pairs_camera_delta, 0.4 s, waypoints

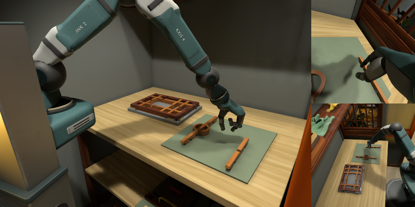R 278 94 759, -3 85 52, 99 10 -10, 11, tips 15 29 124, 15 65 126, 7 44 74. Base. Camera 452, -3 -93 -36

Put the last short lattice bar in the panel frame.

position x=+22 y=+24 z=-45 rotation rx=+12.8 ry=+21.5 rz=+7.5 grip=-1 thumb thumb_x=+0 thumb_y=+0 thumb_z=+0 index index_x=+0 index_y=+0 index_z=+0 middle middle_x=+0 middle_y=+0 middle_z=+0 | base forward=+0 left=+0 turn_left=+0.0
